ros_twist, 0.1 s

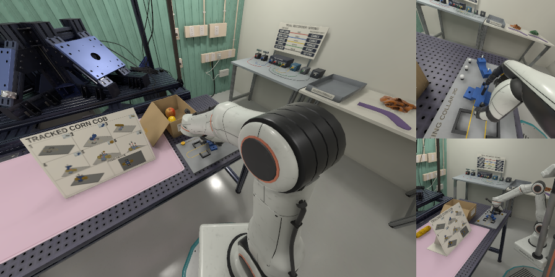R 606 120 55, 30 12 -95, 36 -93 0, 50, tips 21 17 177, 22 116 178, 9 62 92, -14 58 83, -30 58 75. Base. Camera 23 155 648, 71 -2 -70, -3 -100 0

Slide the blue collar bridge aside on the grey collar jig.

twist: {linear: {x: -0.010, y: -0.029, z: 0.019}, angular: {x: 0.00, y: 0.00, z: 0.00}}
gripper: {position: 0.036}
thumb: {thumb_x: 0.000, thumb_y: 0.000, thumb_z: 0.000}
index: {index_x: 0.000, index_y: 0.000, index_z: 0.000}
middle: {middle_x: 0.000, middle_y: 0.000, middle_z: 0.000}
ring: {ring_x: 0.000, ring_y: 0.000, ring_z: 0.000}
little: {little_x: 0.000, little_y: 0.000, little_z: 0.000}
cmd_vel: {linear: {x: 0.000, y: 0.000}, angular: {z: 0.00}}
